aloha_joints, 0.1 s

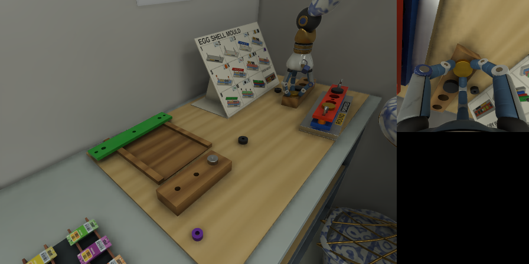R joints -15 36 -14 107 13 39 -11, 509 35 62, 0 0 -100, 100 8 0, 33, tips 0 -25 146, 22 12 146, -21 12 146. Torso joints 550. Base. Camera 204 861 425, 60 -58 -55, -72 -69 -5
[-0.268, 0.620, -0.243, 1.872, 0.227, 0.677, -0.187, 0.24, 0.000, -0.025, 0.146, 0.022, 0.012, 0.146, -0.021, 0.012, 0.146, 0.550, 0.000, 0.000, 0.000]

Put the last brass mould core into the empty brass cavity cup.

[-0.276, 0.588, -0.252, 1.867, 0.215, 0.711, -0.177, 0.13, 0.000, -0.014, 0.142, 0.008, 0.005, 0.140, -0.007, 0.005, 0.140, 0.550, 0.000, 0.000, 0.000]
